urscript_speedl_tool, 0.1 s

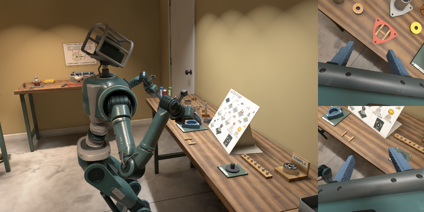R 134 422 1126, 50 60 63, 84 -17 -51, 78. L -33 510 1892, 42 82 38, 66 2 -76, 77. Base. Camera 676, -1 29 96, 100 3 0

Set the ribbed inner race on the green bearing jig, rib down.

speedl(in_tool([0.103, -0.083, 0.176, 0.03, -0.18, 0.11]), a=5) # right
rq_move(131) # right
speedl(in_tool([0.110, 0.086, 0.083, 0.33, 0.06, -0.55]), a=5) # left
rq_move(77) # left
set_base([0.000, 0.000, 0.00])
